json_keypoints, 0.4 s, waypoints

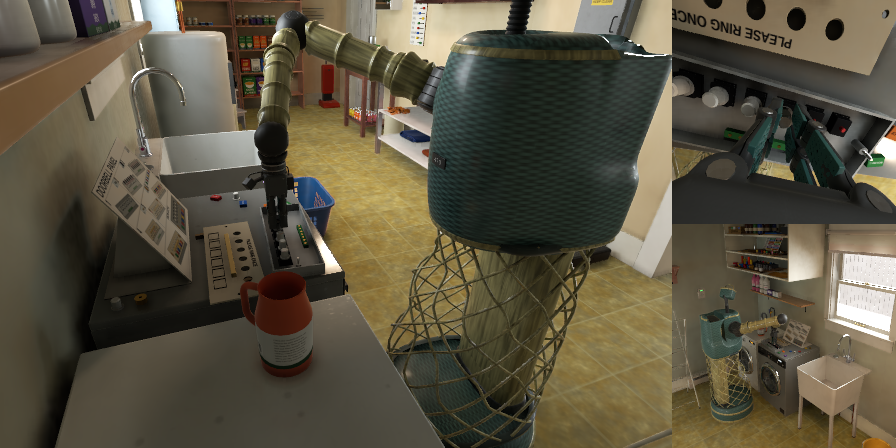R 583 -168 59, 0 -1 -100, -5 -100 1, 15. Base. Camera 718 813 573, -26 -84 -47, -96 29 1
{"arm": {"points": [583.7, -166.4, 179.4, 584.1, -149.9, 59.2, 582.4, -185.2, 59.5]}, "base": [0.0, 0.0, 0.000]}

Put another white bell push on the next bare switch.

{"arm": {"points": [583.4, -166.7, 171.2, 583.5, -157.8, 51.1, 582.5, -177.9, 51.3]}}
